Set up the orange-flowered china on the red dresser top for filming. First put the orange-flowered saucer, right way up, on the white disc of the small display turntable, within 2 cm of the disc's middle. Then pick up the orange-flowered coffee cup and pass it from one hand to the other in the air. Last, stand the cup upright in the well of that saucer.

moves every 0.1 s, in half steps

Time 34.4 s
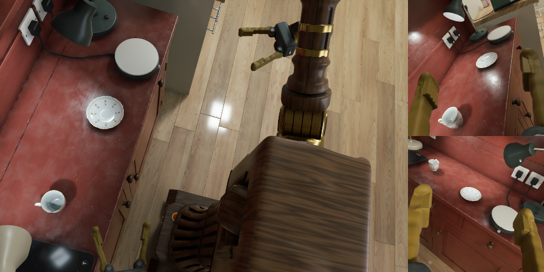C568 R559681383406521474474502596100e583606378 L484696266486510598597522512100e506639156

R503498498500500500460 L506498501
R502504499499502498460
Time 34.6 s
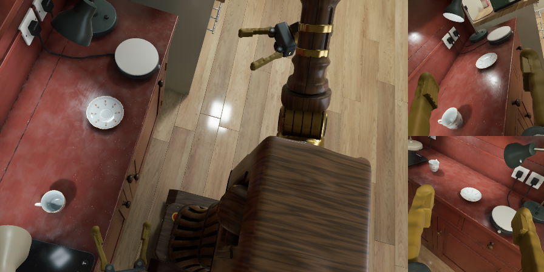C568 R559681383406521474474502596088e582606378 L484696266486510598597522512100e506639156

R493510497494504499460
R479520494488506496460
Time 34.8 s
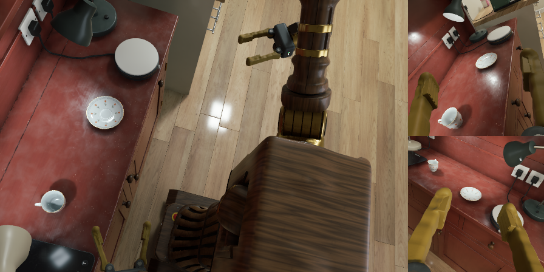C568 R558682382405521475475504597048e582606378 L484696266486510598597522512100e506639156

R465530490480510492461
R452540486475514488500
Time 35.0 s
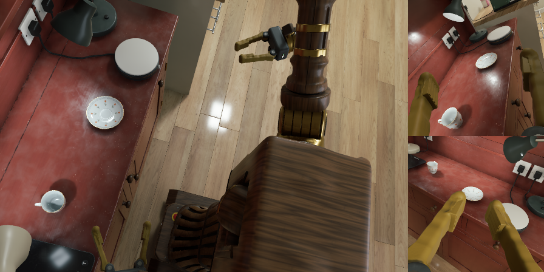C568 R554685382405522476478512597020e581607378 L484696266486510598597522512100e506639156

R441550484471516486500
R435556481467518483500
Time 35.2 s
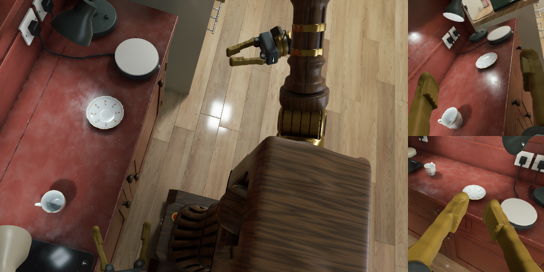C568 R548690380405523479484521596020e578608379 L484696265485510598597522512100e506639156

R432558481465520483500
R432558481465520483500
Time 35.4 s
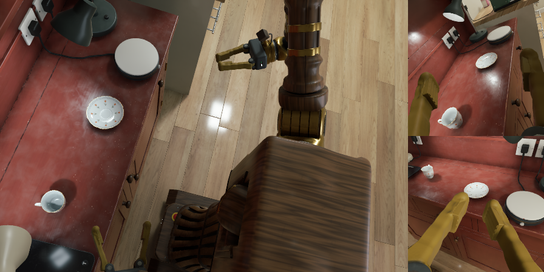C568 R541696378405526482491533594020e575610380 L484696266485510598597522512100e506639156

R432558481465520483500e451522502
R432558481465520483500
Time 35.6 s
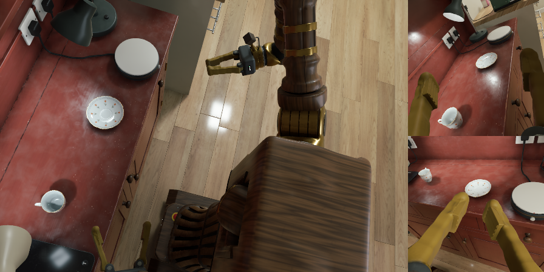C568 R534701377405529485499544590020e572612381 L484696266485510598597522512100e506639156

R432558481465520483500
R432558481465520483500
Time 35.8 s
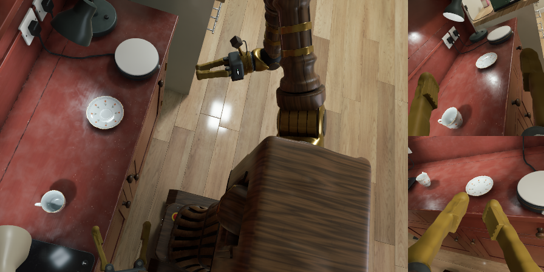C568 R528706375406532487506553584020e569614382 L484696266485510598597522512100e506639156

R432560481465520483500
R432558481465520483500
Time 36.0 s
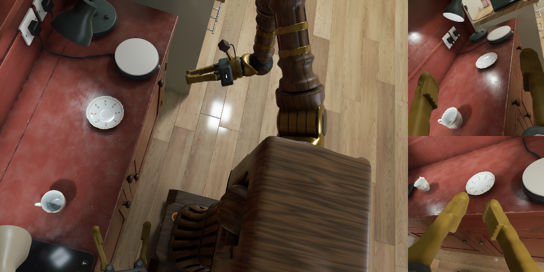C568 R521712373407535489514562577020e567617383 L484696266485510598597522512100e506639156

R432558481465520483500e458536506
R433558482465520483500e455538504
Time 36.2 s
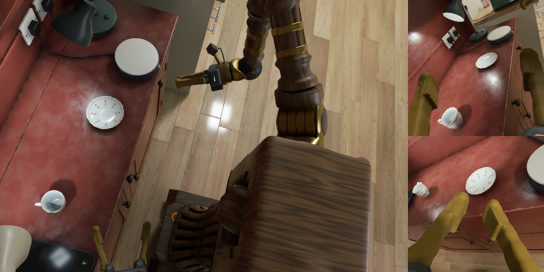C568 R516716372408538490520568571020e565620385 L484696266485510598597522512100e506639156

R430558482465520483500
R430558482465520483500
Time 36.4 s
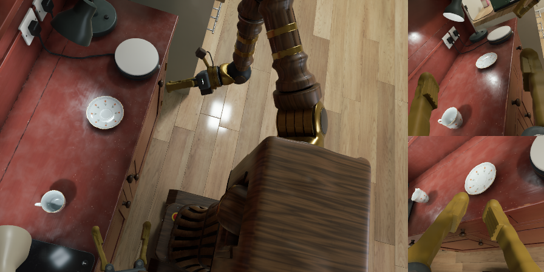C568 R508723370410542491530575559020e562624386 L484696266485510598597522512100e506639156

R430558482465520483500
R430558482465520483500
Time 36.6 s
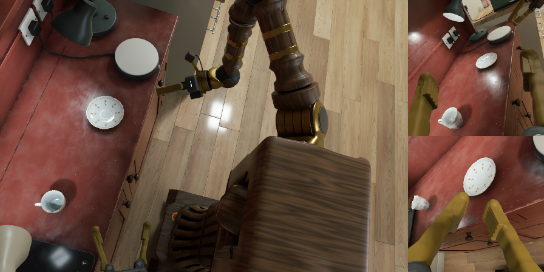C568 R503727369411545492535579551020e559628387 L484696266485510598597522512100e506639156

R430556482465520483500
R430556482465520483500
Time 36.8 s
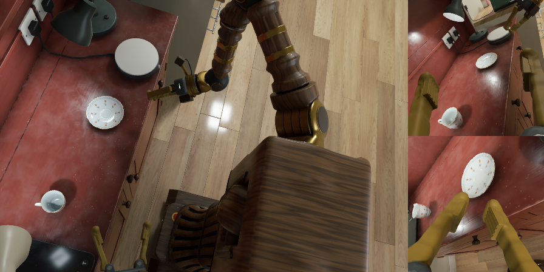C568 R494734367413549492544582536020e556632387 L484696266485510598597522512100e506639156

R432556481465520483500
R435554481467520486500
